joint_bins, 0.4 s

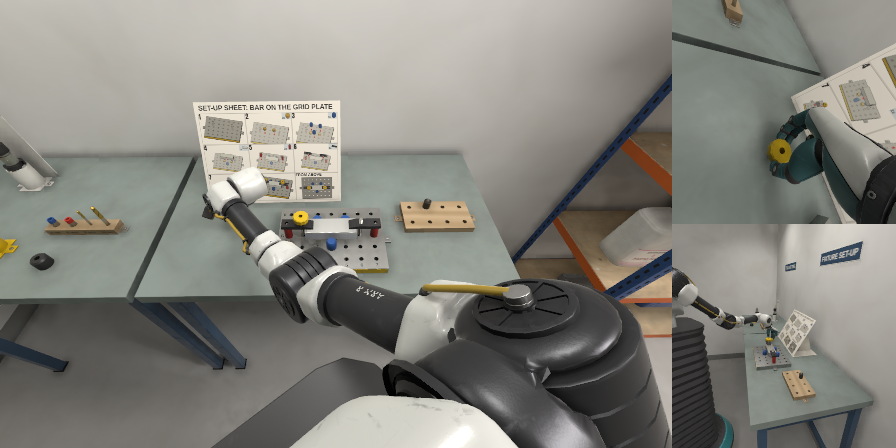R joints 44 -8 45 -1 -53 -7, 669 -131 28, 0 0 -100, 98 20 0, 34, tips 15 20 125, 24 69 126, 6 69 126, -10 40 66, -21 39 59. Torso joints 441. Base. Head -35 50. Camera 56 -47 679, 52 -37 -77, -58 -81 0

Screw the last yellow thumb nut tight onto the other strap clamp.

126 129 136 130 123 124 45 130 140 124 128 121 126 128 121 126 128 128 124 129 129 124 128 128 128 128 128 128
